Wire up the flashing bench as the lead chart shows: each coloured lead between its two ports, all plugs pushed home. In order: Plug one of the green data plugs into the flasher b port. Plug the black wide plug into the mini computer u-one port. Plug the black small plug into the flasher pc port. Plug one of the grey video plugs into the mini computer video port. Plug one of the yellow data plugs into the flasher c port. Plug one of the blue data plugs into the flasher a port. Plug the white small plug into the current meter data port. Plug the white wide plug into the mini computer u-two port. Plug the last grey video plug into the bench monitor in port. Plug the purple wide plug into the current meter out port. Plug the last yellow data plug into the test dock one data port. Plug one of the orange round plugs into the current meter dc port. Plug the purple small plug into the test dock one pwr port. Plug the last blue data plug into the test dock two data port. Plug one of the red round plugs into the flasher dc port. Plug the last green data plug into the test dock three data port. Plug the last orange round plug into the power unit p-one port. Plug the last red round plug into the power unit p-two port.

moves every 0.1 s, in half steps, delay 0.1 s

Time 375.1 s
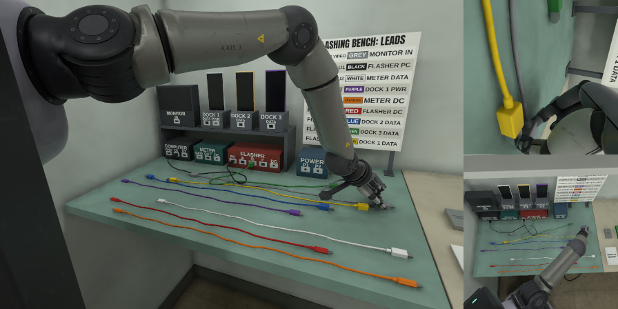C519 R596589397561575475538500592008t512524604i513552606m506537558r492534552e527491367

R498472501r500500498
R498470501m500500498r500500498
R499472498m500500498r500500498
R498474501
R499482498m500500498r500501498
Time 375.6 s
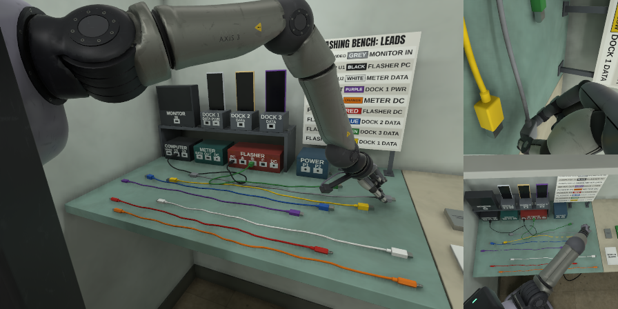C519 R596584397561575475538500592008t513524604i513552605m506537555r492534549e526487369

hold
hold
R498496501
Rm500501499r500501500
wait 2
R491494505499490498500
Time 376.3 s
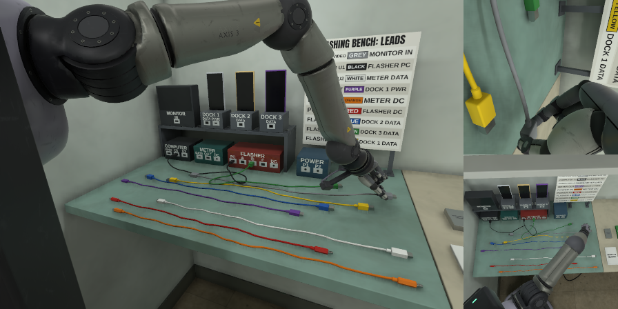C519 R596582397561575475538500592008t513524604i513552605m506538553r492536547e525485370

R485492510499480498500
R479486516500468500500
R473484518500460500500
R471482522500454500500
R467484524500452500500e497488499
